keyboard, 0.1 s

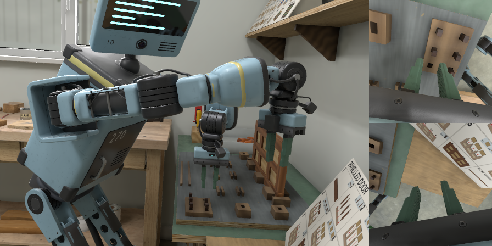R 248 233 827, 0 100 0, 57 0 -82, 35. L 106 401 1066, 0 100 0, -100 0 0, 26. Base. Camera 504, 1 18 98, 100 -6 0

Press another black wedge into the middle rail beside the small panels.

L> a1 f8 s1
